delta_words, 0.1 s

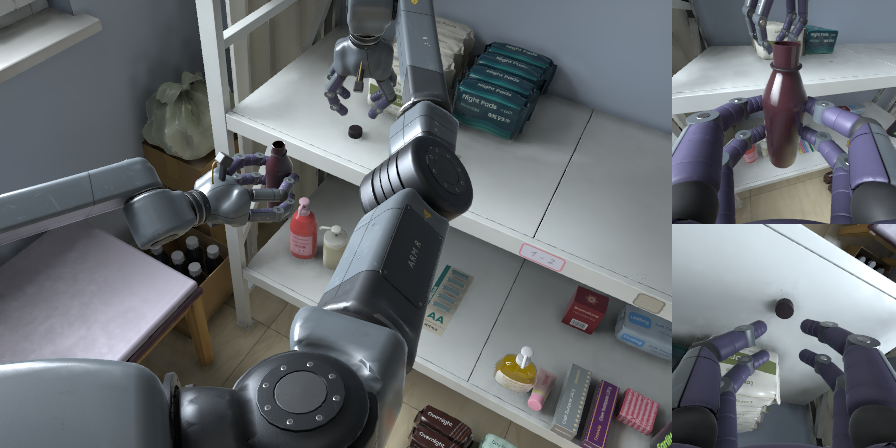R 85 683 995, 3 96 27, -99 0 11, 42, tips 22 -30 176, 22 31 176, -22 30 176, -22 -31 176. L -70 736 804, 69 25 68, 70 0 -71, 41, tips 22 30 175, 22 -30 175, -22 -31 175, -22 31 175. Camera 1299, 4 73 69, 100 -5 0

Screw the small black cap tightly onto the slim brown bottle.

R left 1 tipaway 0 close 1t500500500i500500500m500500500r500501500 L up 1 close 14t500480493i500529489m500531489r500469489
